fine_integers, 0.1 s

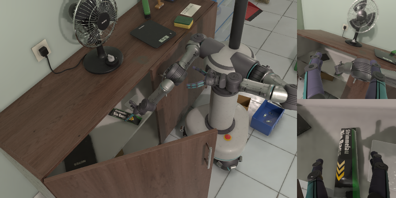R 449 -304 511, 33 -67 -67, -90 -44 0, 83, tips 0 -50 96, 8 49 97, -8 49 97. L 292 8 886, 45 -89 -7, -88 -45 16, 83, tips 0 50 96, 8 -49 97, -8 -49 97. Camera 938 554 1728, -39 -53 -75, -73 68 -10
44890,-30420,51068,21510,-13417,9559,8320,0,-4986,9608,760,4903,9685,-760,4903,9685,29240,816,88561,16448,-8440,13921,8320,0,5004,9598,760,-4936,9670,-760,-4936,9670

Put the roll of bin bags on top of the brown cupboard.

44825,-30287,49987,21531,-13417,9533,8320,0,-4636,9608,760,4553,9685,-760,4553,9685,29240,824,88549,16448,-8440,13926,8320,0,5004,9598,760,-4936,9670,-760,-4936,9670
